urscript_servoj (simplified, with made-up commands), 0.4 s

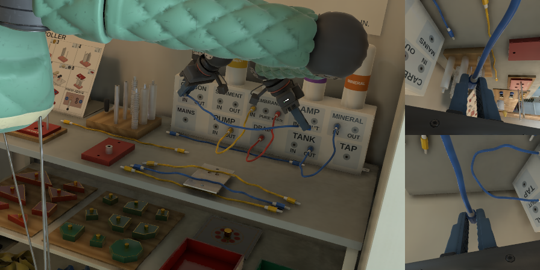R joints 87 40 -107 106 43 -84 112, 843 -219 1051, 52 -36 -78, 59 80 2, 13. L joints 97 25 -120 107 -91 102 2, 665 143 1050, -12 64 -76, -98 -19 0, 13. Torso joints 856. Base. Camera -172 -1197 1535, 53 77 -37, 84 -53 9
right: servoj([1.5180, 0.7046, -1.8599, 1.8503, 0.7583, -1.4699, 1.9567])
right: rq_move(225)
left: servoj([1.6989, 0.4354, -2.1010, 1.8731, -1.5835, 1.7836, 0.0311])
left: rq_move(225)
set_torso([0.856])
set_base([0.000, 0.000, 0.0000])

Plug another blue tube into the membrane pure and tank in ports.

right: servoj([1.5490, 0.7312, -1.8514, 1.8421, 0.7515, -1.2467, 1.6887])
right: rq_move(254)
left: servoj([1.7500, 0.3880, -2.1132, 1.8472, -1.7083, 1.7508, -0.2316])
left: rq_move(255)
set_torso([0.855])
set_base([0.000, 0.000, 0.0002])
